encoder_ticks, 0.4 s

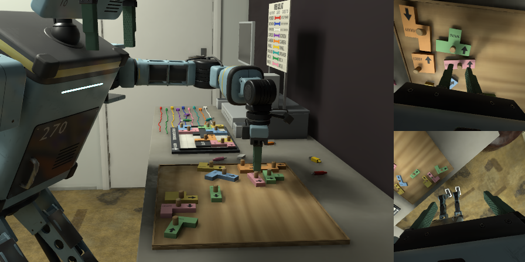R joints 13 145 47 97 144 -96 42, 411 -232 414, 0 0 -100, 0 -100 0, 110. L joints 118 40 -92 88 88 -87 65, 572 235 59, 0 0 -100, 29 -96 0, 30. Torso joints 367. Base. Camera 832 -895 444, -35 90 -24, 93 36 0
2197,3703,2582,3152,3688,959,2527,110,3386,2503,1003,3047,3055,1062,2783,30,367,0,0,2048

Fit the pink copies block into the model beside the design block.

2197,3703,2582,3152,3688,959,2527,110,3359,2500,998,3041,3036,1086,2781,30,367,0,0,2048
